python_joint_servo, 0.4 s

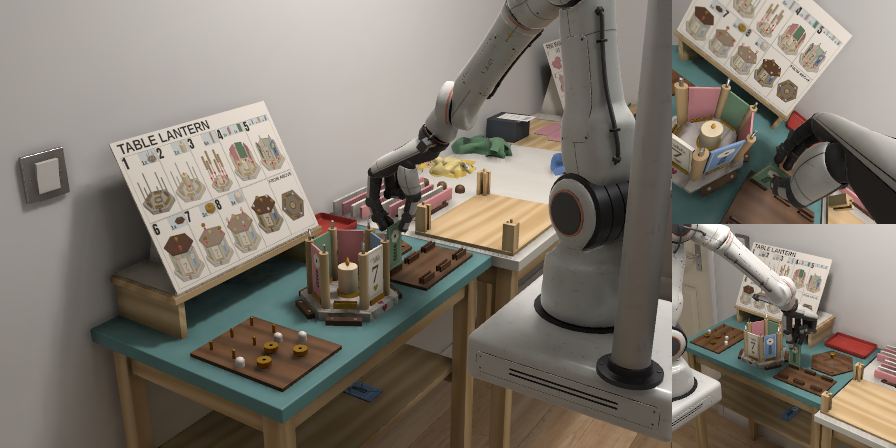R joints 27 5 129 49 25 -86, 538 -150 125, -1 0 -100, 100 6 -1, 20, tips 21 46 177, 34 88 178, 9 87 178, -14 57 94, -31 55 85. Torso joints 530. Base. Camera -338 1160 720, 58 -73 -35, -79 -61 -3
arm.servo_j([0.477, 0.095, 2.256, 0.859, 0.444, -1.495])
arm.gripper.move(0.020)
arm.move_thumb(0.021, 0.046, 0.177)
arm.move_index(0.034, 0.088, 0.178)
arm.move_middle(0.009, 0.087, 0.178)
arm.move_ring(-0.014, 0.057, 0.094)
arm.move_little(-0.031, 0.055, 0.085)
torso.move(0.530)
base.move(0.000, 0.000, 0.000)

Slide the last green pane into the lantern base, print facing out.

arm.servo_j([0.477, 0.131, 2.266, 0.966, 0.418, -1.605])
arm.gripper.move(0.007)
arm.move_thumb(0.021, 0.052, 0.177)
arm.move_index(0.034, 0.081, 0.178)
arm.move_middle(0.009, 0.078, 0.178)
arm.move_little(-0.030, 0.055, 0.084)
